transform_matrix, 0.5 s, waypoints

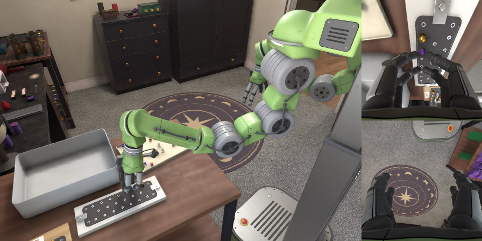R 362 -141 61, 0 0 -100, 0 100 0, 126, tips 18 -74 147, 18 74 147, -18 74 147, -18 -74 147. L 324 650 50, 6 25 -97, -97 24 0, 15, tips 18 16 147, 18 -15 147, -18 -9 145, -18 10 145. Base. Camera -209 836 705, 63 -51 -59, -65 -76 -4
right matrix: -1.000 0.000 0.002 0.362 0.000 1.000 0.000 -0.141 -0.002 0.000 -1.000 0.061; gripper: 0.126; thumb: 0.018 -0.074 0.147; index: 0.018 0.074 0.147; middle: -0.018 0.074 0.147; ring: -0.018 -0.074 0.147
left matrix: -0.230 -0.971 0.059 0.324 -0.938 0.238 0.253 0.650 -0.260 0.003 -0.966 0.050; gripper: 0.015; thumb: 0.018 0.016 0.147; index: 0.018 -0.015 0.147; middle: -0.018 -0.009 0.145; ring: -0.018 0.010 0.145
base: 0.000 0.000 0.000

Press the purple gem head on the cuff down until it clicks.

right matrix: -1.000 0.000 0.002 0.362 0.000 1.000 0.001 -0.141 -0.002 0.001 -1.000 0.061
left matrix: -0.230 -0.972 0.059 0.323 -0.938 0.237 0.252 0.650 -0.258 0.003 -0.966 0.052; gripper: 0.014; thumb: 0.018 0.014 0.147; index: 0.018 -0.013 0.147; middle: -0.018 -0.013 0.147; ring: -0.018 0.014 0.146
